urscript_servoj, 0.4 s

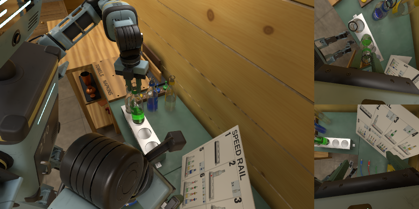R joints 125 63 -71 117 -78 91 -159, 451 -261 1187, 34 25 -91, 60 -80 0, 110. L joints 141 34 -101 113 115 -86 144, 406 121 1114, 1 0 -100, 93 -37 1, 27. Torso joints 452. Base. Camera 429 -407 1578, 9 68 -73, 99 -12 1
servoj([2.1740, 1.1057, -1.2398, 2.0436, -1.3685, 1.5878, -2.7809]) # right
rq_move(0) # right
servoj([2.4589, 0.5889, -1.7679, 1.9747, 2.0015, -1.4986, 2.5178]) # left
rq_move(193) # left
set_torso([0.452])
set_base([0.000, 0.000, 0.0000])

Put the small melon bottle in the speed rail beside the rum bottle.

servoj([2.1750, 1.1057, -1.2394, 2.0443, -1.3685, 1.5885, -2.7800]) # right
servoj([2.4728, 0.5991, -1.7704, 1.9962, 2.0110, -1.4957, 2.6053]) # left
rq_move(254) # left
